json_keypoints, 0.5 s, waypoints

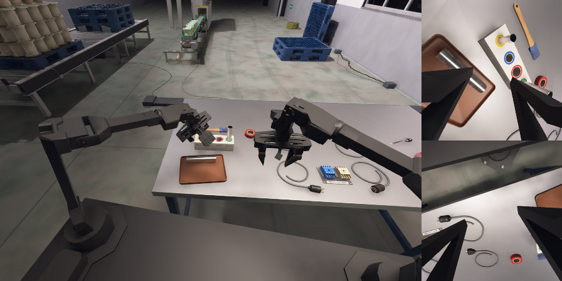R 288 -116 230, 5 -3 -100, -5 100 -3, 66. L 463 177 151, 46 -6 -89, 66 -64 38, 49. Camera -125 15 664, 73 13 -67, 18 -98 0
{"right": {"points": [282.0, -113.1, 349.7, 290.5, -159.1, 231.1, 285.9, -73.3, 228.7]}, "left": {"points": [407.8, 184.2, 257.9, 485.6, 154.9, 164.8, 439.9, 199.4, 138.2]}}

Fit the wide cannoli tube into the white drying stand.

{"left": {"points": [407.9, 246.5, 244.7, 470.5, 207.7, 143.8, 407.4, 224.8, 121.7]}}
